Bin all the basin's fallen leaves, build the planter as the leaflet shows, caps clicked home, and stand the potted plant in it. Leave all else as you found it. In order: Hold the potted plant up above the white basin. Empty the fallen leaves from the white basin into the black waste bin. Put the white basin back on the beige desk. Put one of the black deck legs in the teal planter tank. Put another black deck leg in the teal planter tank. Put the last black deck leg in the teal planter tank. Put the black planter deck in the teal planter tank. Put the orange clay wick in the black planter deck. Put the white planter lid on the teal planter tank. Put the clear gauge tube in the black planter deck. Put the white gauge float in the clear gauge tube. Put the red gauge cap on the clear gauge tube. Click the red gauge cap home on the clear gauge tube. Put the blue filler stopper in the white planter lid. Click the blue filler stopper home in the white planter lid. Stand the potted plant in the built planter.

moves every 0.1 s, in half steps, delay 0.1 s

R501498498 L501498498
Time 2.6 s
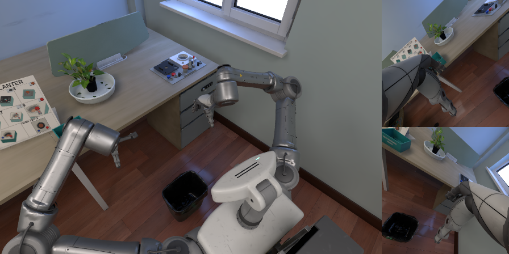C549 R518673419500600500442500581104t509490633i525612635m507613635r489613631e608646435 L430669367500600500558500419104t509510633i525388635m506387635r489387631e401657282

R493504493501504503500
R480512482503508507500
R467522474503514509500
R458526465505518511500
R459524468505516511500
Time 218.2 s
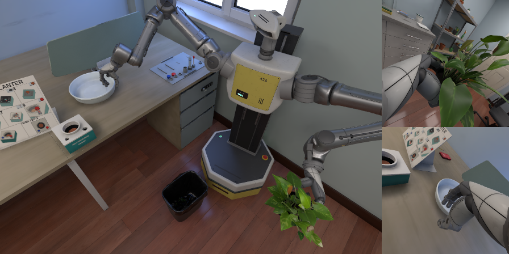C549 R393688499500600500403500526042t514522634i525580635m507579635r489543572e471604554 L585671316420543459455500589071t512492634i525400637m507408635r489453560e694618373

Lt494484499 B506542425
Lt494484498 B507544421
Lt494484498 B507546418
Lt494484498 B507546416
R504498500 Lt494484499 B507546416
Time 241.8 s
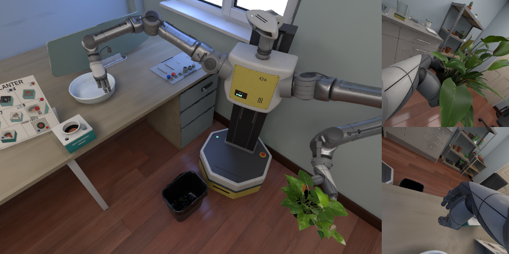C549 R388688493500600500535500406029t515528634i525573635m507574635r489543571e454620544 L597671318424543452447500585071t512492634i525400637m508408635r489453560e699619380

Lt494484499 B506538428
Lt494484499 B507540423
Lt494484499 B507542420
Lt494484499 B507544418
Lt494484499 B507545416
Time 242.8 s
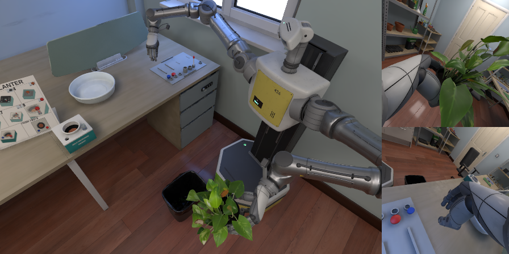C549 R449689573500600499478499402029t515528634i525573635m507574635r489543571e532620580 L529671312410544502502500600071t512492634i525400637m508408635r489453560e649618309

Lt494484499 B506537430
Lt494484499 B505534436
Lt494484499 B505530442
Lt494484499 B504526451
Lt494484499 B503522458
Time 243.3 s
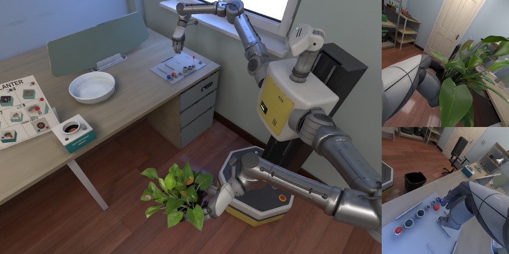C549 R488688595500600499455499411029t515528634i525573635m507574635r489543571e570620581 L501671322413543524526500597071t512492634i525400637m508408635r489453560e616618290

Lt494484499 B502518467
Lt494484499 B501513475
Lt494484499 B501508485
Lt494484498
Lt494484498
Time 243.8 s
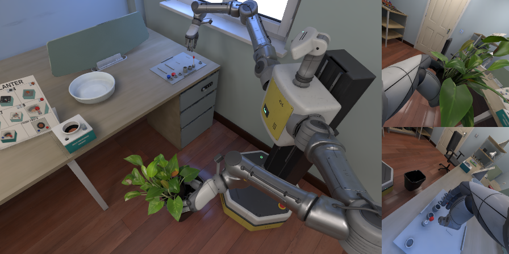C549 R507688601500600500445499417029t515528634i525573635m507574635r489543571e587620578 L490671328416543533537500593071t512492634i525400637m508408635r489453560e600618283

Lt494484498
Lt494484499
Lt494484499
Lt494484499
Lt494484499
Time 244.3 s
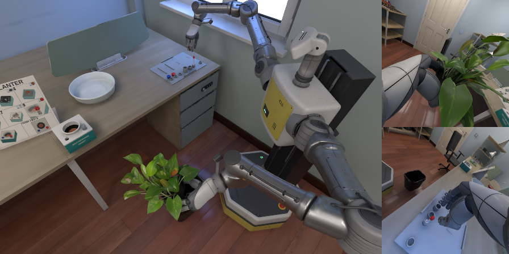C549 R507688601500600499445499417029t515528634i525573635m507574635r489543571e587620578 L490671329416543533537500593071t512492634i525400637m508408635r489453560e600618283

Lt494484499
Lt494484499
Lt494484499
Lt494484498
Lt494484498
Lt494484498
Lt494484499
Lt494484499
Lt494484499
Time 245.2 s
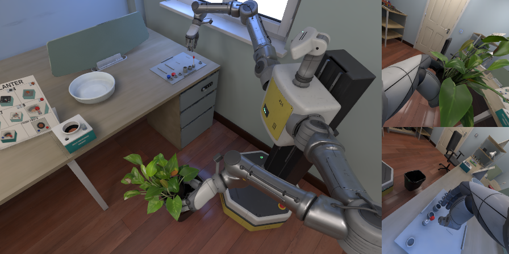C549 R507688601500600499445500417029t515528634i525573635m507574635r489543571e587620578 L490671329416543533537500593071t512492634i525400637m508408635r489453560e600618283

Lt494484499
Lt494484499
R504508499 Lt494484499
R509526499 Lt494484499
R512546500500502500500 Lt494484499
R510558501 Lt494484498
R507554500 Lt494484498
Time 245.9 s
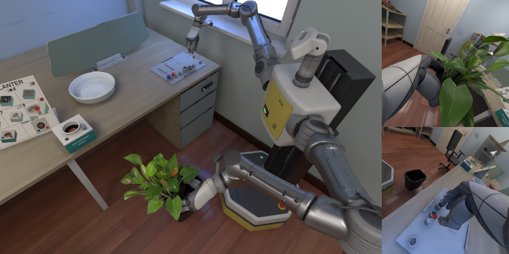C549 R508694601500600499444500417029t515528634i525573635m507574635r489543571e587621578 L490671329416543533537500593071t512492634i525400637m508408635r489453560e600618283

R504540499 Lt494484498
R503522498 Lt494484499
R503506498 Lt494484499
Lt494484499
Lt494484499
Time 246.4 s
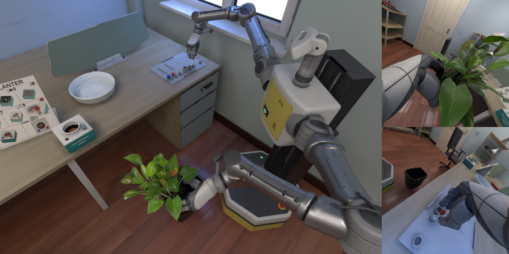C549 R509704602500600499444500417029t515528634i525573635m507574635r489543571e586624579 L490671329416543533537500593071t512492634i525400637m508408635r489453560e600618283

Ri500501500 Lt494484499
R502498499t501503500i500498500m500497500 Lt494484499
Rt501504500i500496500m500496500 Lt494484499
Rm500496500 Lt494484498
Rt500503500i500496500m500496500 Lt494484498
Rt500503500i500496500m500496500 Lt494484498
Ri500496500m500496500 Lt494484499
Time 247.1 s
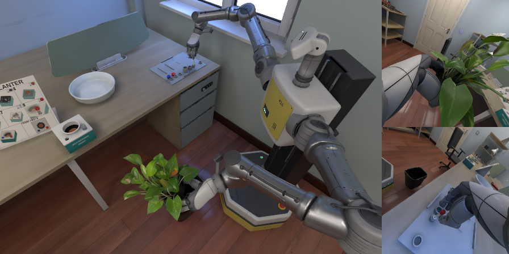C549 R508704602500600499444500417021t516532634i525570635m507569635r489543571e586624579 L490671329416543533537500593071t512492634i525400637m508408635r489453560e600618283

Rt500503500i500496500m500496500 Lt494484499
Rt500503500i500496500m500496500 Lt494484499
Rt500503500i500496500m500496500 Lt494484499
Rt500503500i500496500m500496500 Lt494484499
Rt500503500i500496500m500496500 Lt494484499
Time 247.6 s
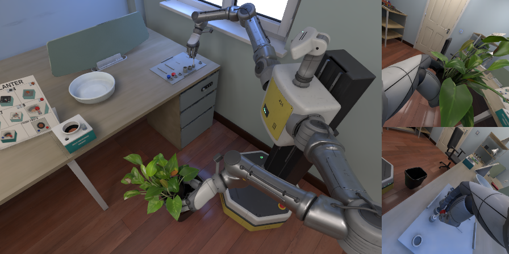C549 R508704602500600499444500417010t516536634i525563635m507563635r489543571e586624579 L490671329416543533537500593071t512492634i525400637m508408635r489453560e600618283

Rt500503500i500496500m500495500 Lt494484499
Rt500499500i500495500m500495500 Lt494484499
Rt500504499i500499499m500499499 Lt494484498
Rt501512496i499497498m500497497r500500497 Lt494484498
Rt502519493i498495497m500495496 Lt494484498
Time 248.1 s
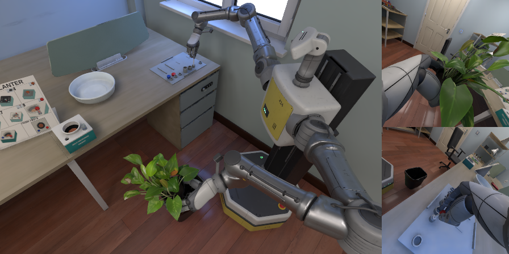C549 R508703602500600499444500417006t516536634i526559636m507558636r489543571e586624579 L490671329416543533537500593071t512492634i525400637m508408635r489453560e600618283

Rt502517494i498493497r500500497 Lt494484499
Rt501515495i498492497m499493497r500500497 Lt494484499
Rt501514496i498491497r500500497 Lt494484499
Rt501514495r500500497 Lt494484499
Rt501514495r500501497 Lt494484499
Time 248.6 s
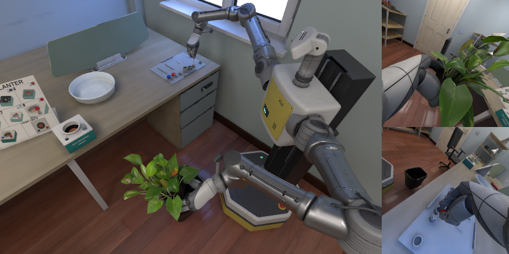C549 R508704602500600499444500417003t517540633i525560635m506559635r489544566e586624579 L490671329416543533537500593071t512492634i525400637m508408635r489453560e600618283

R502488499t500509497i499494498m500496498r500501497 Lt494484499
R502476499t500509497r500501497 Lt494484499
R503460498t500509497r500501497 Lt494484498
R503444498t500509497 Lt494484498
R503438498t500509497r500501499 Lt494484498
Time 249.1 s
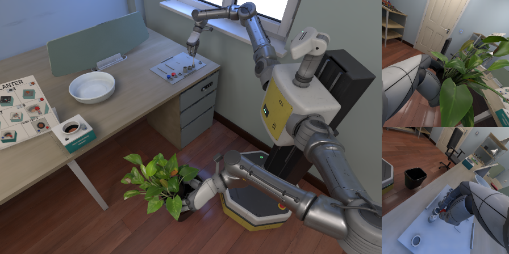C549 R508699602500600499444500417003t517540634i526560635m506558635r489545562e586622578 L489671329416543533537500593071t512492634i525400637m508408635r489453560e600618283

R502440499t500509497r500501499 Lt494484499
R502454499t500509497m500497499 Lt494484499
R503468501t500509497 Lt494484499
R503482498t500509497 Lt494484499
R503492498t500509497m500496498 Lt494484499
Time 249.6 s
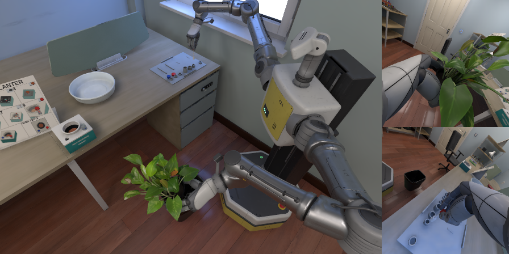C549 R508687602500600500444500417004t517540634i526560635m506559635r489546560e588618577 L490671329416543533537500593071t512492634i525400637m508408635r489453560e600618283

Rt500509497 Lt494484499
Rt499509497 Lt494484499
Rt499509497 Lt494484499
Rt499509497 Lt494484498
Rt499509497 Lt494484498
Rt499509497 Lt494484498 B500497505
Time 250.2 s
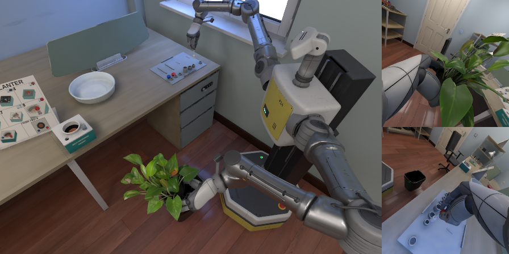C549 R509686602500600499444500417003t517540634i526560635m506559635r489546560e588618577 L490671329416543533537500593071t512492634i525400637m508408635r489453560e600618283

Rt499509497 Lt494484499 B499493514
Rt499509497 Lt494484499 B499488524
Rt499509497 Lt494484499 B499483532
Rt499509497 Lt494484499 B499478540
Rt499509497 Lt494484499 B498473549
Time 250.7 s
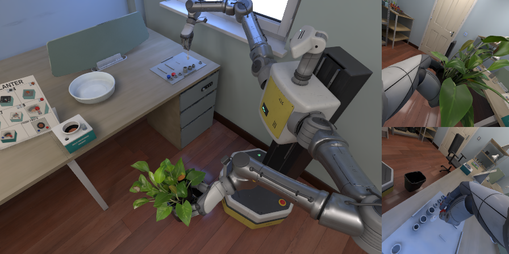C549 R496686597500600500451500413004t517540634i526560635m506559635r489546560e579618579 L498671324414543527530500595071t512492634i525400637m508408635r489453560e609618286

Rt499509497 Lt494484499 B498470557
Rt499509497i499493497 Lt494484499 B498467563
Rt499509497 Lt494484499 B499464569
Rt499509497 Lt494484498 B499460574
Rt499509497i498494498m500497499 Lt494484498 B499458578
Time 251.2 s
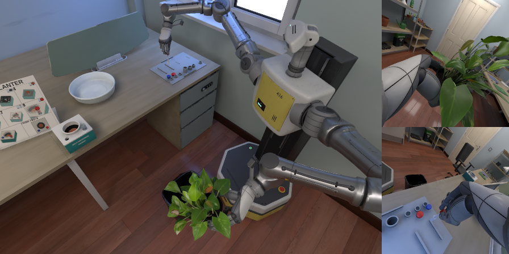C549 R460686580500600500471500404003t517540634i526559635m506558635r489546560e547618580 L523671314410543507507500600071t512492634i525400637m508408635r489453560e638618301

Rt499509497i498495498 Lt494484498 B499457582
Rt499509497 Lt494484499 B499456584
Rt499510497i499494498m500496498 Lt494484499 B499455585
Rt499510497 Lt494484499 B499455584
Rt499510497 Lt494484499 B499456583
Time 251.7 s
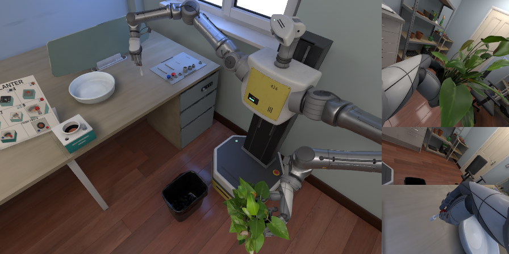C549 R419686545500600500501500400003t517540634i526560635m506559635r489546560e503618571 L559671310412543480477500597071t512492634i525400637m508408635r489453560e673618332

Rt498509497 Lt494484499 B498457581
Rt501510497i498495498 Lt494484499 B498459578
Lt494484499 B499462572
Lt494484498 B499464568
Lt494484498 B499468561
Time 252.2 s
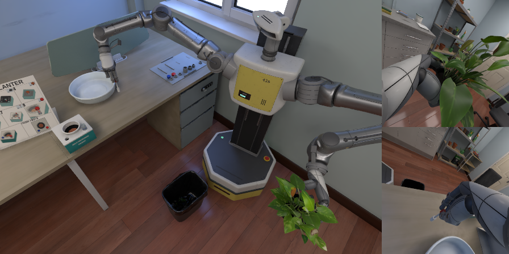C549 R392686502501600500529500404003t517540634i526560635m506559635r489546560e465618551 L593671316422543456451500587071t512492634i525400637m508408635r489453560e696618370

Lt494484498 B499471554
Rt501510497m500495498 Lt494484499 B499475547
Rt501510497 Lt494484499 B498480539
Rt501510497 Lt494484499 B498485530
Rt501510497i499494498 Lt494484499 B499489520
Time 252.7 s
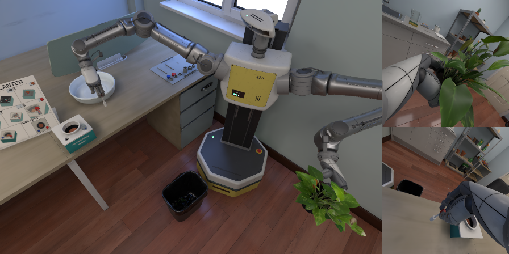C549 R382686472501600500546500411003t517540634i525560635m507559635r489546560e443618531 L612671324431543443436500577071t512492634i525400637m508408635r489453560e705618398

Rt501510496 Lt494484499 B500494511
Rt501511496 Lt494484499
Rt501511496m500495497 Lt494484499
Rt501511497i498493498 Lt494484499
Rt501512496m500494497 Lt494484498
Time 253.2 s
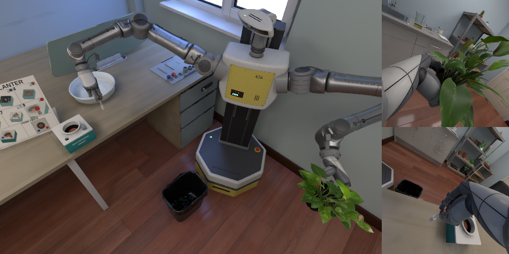C549 R381686467500600500548500412003t517540633i526560635m507559635r489546560e440618527 L616671326432543441434500575071t512492634i525400637m508408635r489453560e706618403

Rt501512496 Lt494484498
Rt501512496 Lt494484498
Rt501513496 Lt494484499
Rt501513496 Lt494484499
Rt501513496i498492497 Lt494484499
Rt501513496m499493497 Lt494484499
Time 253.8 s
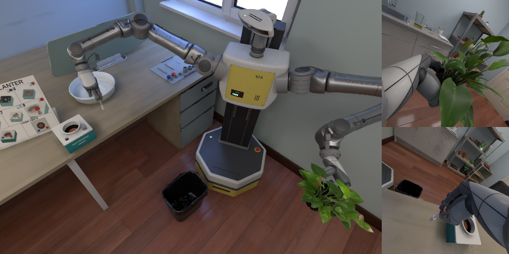C549 R381686467500600500548500412003t517540634i526560636m507559635r489546560e440618527 L616671326432543441434500575071t512492634i525400637m508408635r489453560e706618403

R502496501t501514495 Lt494484499
R497494494500506500500t501514495 Lt494484499
R492492486500512500500t501514495 Lt494484499
R483490477500520500500t501514495 Lt494484498
R476488470499526502500t501514495 Lt494484498
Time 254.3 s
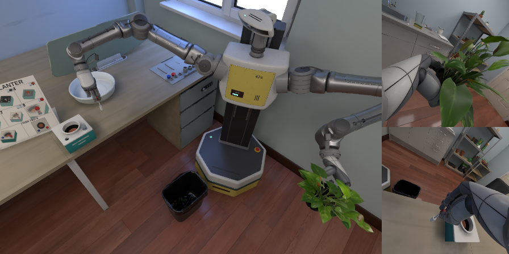C549 R380685465501600500543500410002t517541634i526560636m506558635r489546560e439619526 L616671326432543441434500575071t512492634i525400637m508408635r489453560e706618403

R471484462499532502500t501514495 Lt494484498
R470484460499534502500t501514495 Lt494484499
R468482459499536502500t501514495 Lt494484499
R468484459499536502500t501514495 Lt494484499
R467484458499536502500t501514495 Lt494484499
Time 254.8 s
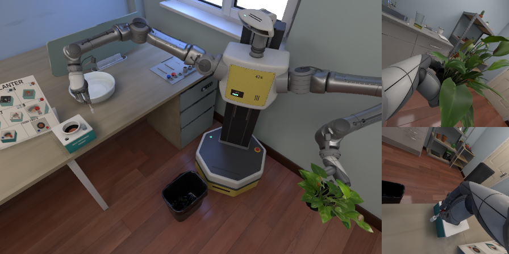C549 R371682455501600500515500401002t517541634i526560636m506558635r489546560e437623525 L615671326432543441434500575071t512492634i525400637m508408635r489453560e706618403

R468482456499536502500t501514495 Lt494484499
R468482456501536503500t500514495 Lt494484499
R467482458501534503500t500514495 Lt494484499
R468482459499534502500t500514495 Lt494484499
R468484459499534502500t500514495 Lt494484498
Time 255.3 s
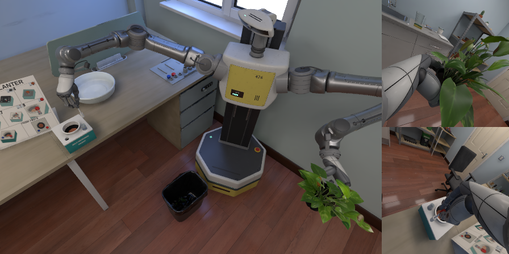C549 R362678443501600500483501401002t517541634i526560636m506558635r489546560e434630520 L616671326432543441434500575071t512492634i525400637m508408635r489453560e706618403

R474484462499532502500t500514495 Lt494484498
R477486468499526502500t500514495 Lt494484498
R484488479501518503500t500514495 Lt494484499
R491492488501512503500t500514495 Lt494484499
R499496495t500514495 Lt494484499
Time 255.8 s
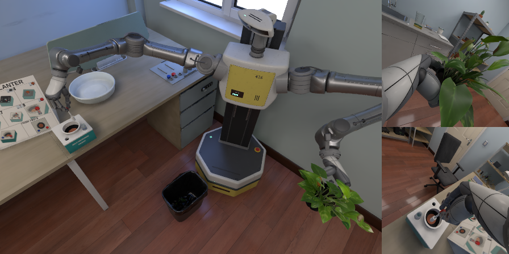C549 R355675435501600500461501408002t517541634i526560636m506558635r489546560e431636513 L615671326432543441434500575071t512492634i525400637m508408635r489453560e706618403

R503498499499502502500t500514495 Lt494484499
Rt500514495 Lt494484499
Rt500514495 Lt494484499
Rt500514495 Lt494484499
Rt500514495 Lt494484499
Rt500514495 Lt494484498
Rt500514495 Lt494484498
Rt500514495 Lt494484498
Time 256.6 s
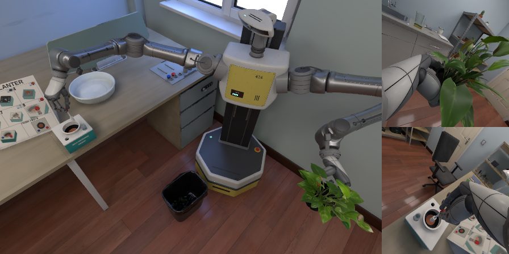C549 R355675434500600500459500409002t517541634i526560636m506558635r489546560e431636513 L615671326432543441434500575071t512492634i525400637m508408635r489453560e706618403

Rt500514495 Lt494484499
R503496502t500514495 Lt494484499
R517498498498500499500t500514495 Lt494484499
R534498497496500500500t500514495 Lt494484499
R550500494494500499500t499514495 Lt494484499
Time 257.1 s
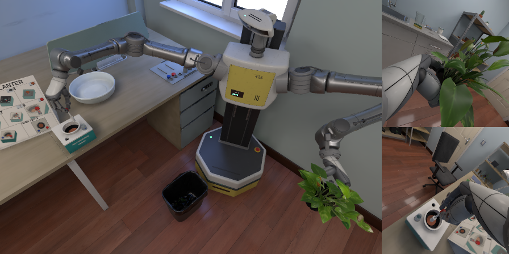C549 R357676434500600499459500409002t517541634i526560636m506558635r489546560e431635514 L615671326432543441434500575071t512492634i525400637m508408635r489453560e706618403

R557500493492500498500t499514495 Lt494484499
R543510493t499514495 Lt494484499
R524518498t499514495 Lt494484498
R510520499498500499500t499514495 Lt494484498
R503512502t499514495 Lt494484498
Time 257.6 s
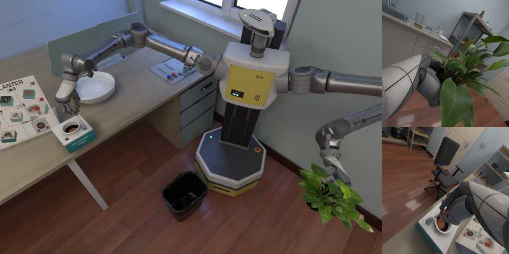C549 R367679432501600496459496409002t517541634i526560636m506558635r489546560e435627522 L616671326432543441434500575071t512492634i525400637m508408635r489453560e706618403

R502504501t499514495 Lt494484499
Rt499514495 Lt494484499
R503498502t499514495 Lt494484499
Rt499514495 Lt494484499
R502500504t499514495 Lt494484499
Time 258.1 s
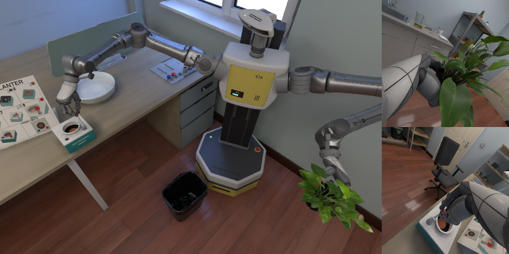C549 R367680432501600495459496409002t517541634i526560636m506558635r489546560e435627522 L616671326432543441434500575071t512492634i525400637m508408635r489453560e706618403

R501516503t499514495 Lt494484499
R502534501t499514495 Lt494484499
R502550501t499514495 Lt494484499
R503554502t499514495 Lt494484498
R503552502t499514495 Lt494484498
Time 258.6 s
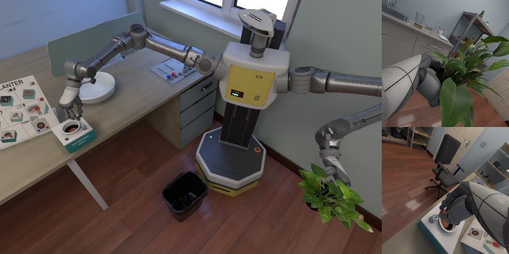C549 R367689432501600495459496409002t517541634i526560636m506558635r489546560e434629522 L616671326432543441434500575071t512492634i525400637m508408635r489453560e706618403

R503544502t499513495 Lt494484498
R502532501t499513495 Lt494484499
R502520501t499513495 Lt494484499
Rt499514495 Lt494484499
R503500502t499514496 Lt494484499
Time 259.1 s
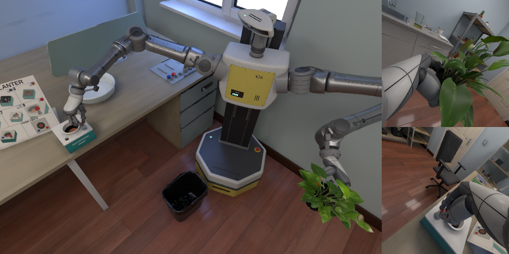C549 R367698432501600495459496409002t517540634i526560635m506558635r489546560e433632521 L615671326432543441434500575071t512492634i525400637m508408635r489453560e706618403

Rt499514495 Lt494484499
Rt498514495 Lt494484499
Rt499510497i499493498m500495498 Lt494484499
Rt500503499i500498499m500498499 Lt494484498
Rt500499500i500501500m500501500 Lt494484498
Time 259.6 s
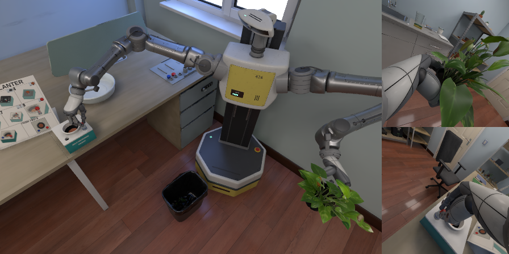C549 R367698432501600495459496409003t517540634i526560636m506558635r489546560e433632521 L616671326432543441434500575071t512492634i525400637m508408635r489453560e706618403

Lt494484498
Rt500499500i499501500m500501500 Lt494484499
Ri500501500m500501500 Lt494484499
Rt500497500i500503500m500503500 Lt494484499
Rt499493500i500508500m500510500r500499503 Lt494484499
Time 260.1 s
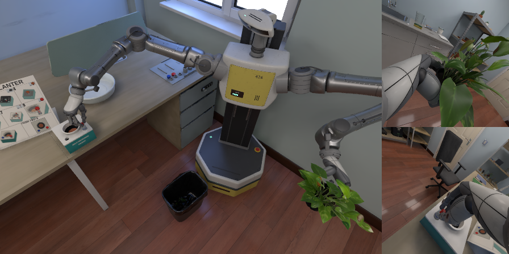C549 R367698432501600495459496409007t516538634i526562636m506560635r489546560e433632521 L616671326432543441434500575071t512492634i525400637m508408635r489453560e706618403

Rt499491500i500510500m500514500r500498506 Lt494484499
Rt499494500i500507500m500510500r500498508 Lt494484499
Rt500498500m501503500r500498507 Lt494484499
Rr500499505 Lt494484499
Ri500499500 Lt494484498
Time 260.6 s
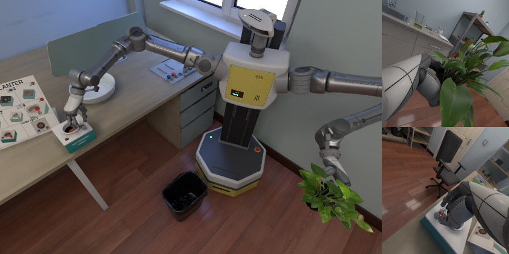C549 R367698432501600495459496409026t515530634i526572636m507572635r489543569e433632521 L616671326432543441434500575071t512492634i525400637m508408635r489453560e706618403

Rr500500502 Lt494484498
Lt494484498
R501498503 Lt494484499
Lt494484499
Lt494484499
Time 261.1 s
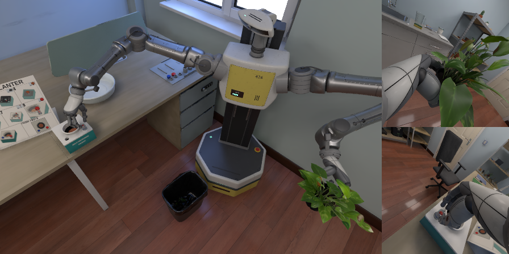C549 R367698432501600495459496409025t515530634i526571636m507571635r489543571e433632521 L616671326432543441434500575071t512492634i525400637m508408635r489453560e706618403

Lt494484499
Lt494484499
Lt494484499
Lt494484499
Lt494484499
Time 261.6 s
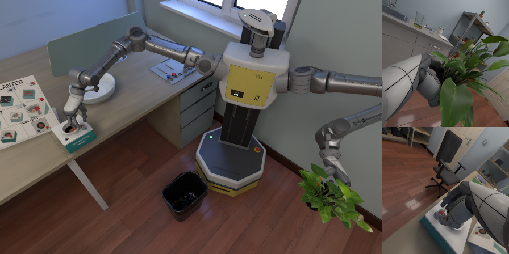C549 R367699432501600495459496409025t515530634i526571636m507571635r489543571e433632521 L616671326432543441434500575071t512492634i525400637m508408635r489453560e706618403

Lt494484498
Lt494484498
R503494502t500498500i500503500m500502501 Lt494484498
R503482502t499494500i500506500m500506501 Lt494484499
R508470498t499491500i500509500m500509500 Lt494484499
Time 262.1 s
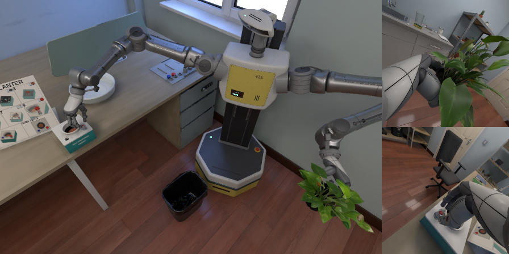C549 R367698432501600495459496409027t515529634i526572636m507572635r489543571e433632521 L615671326432543441434500575071t512492633i525400637m508408635r489453560e706618403

R526470487502508501500 Lt494484499
R546482476503514502500 Lt494484499
R564504465504520500500 Lt494484499
R570522462504522500500 Lt494484499
R565528463503520499500 Lt494484499
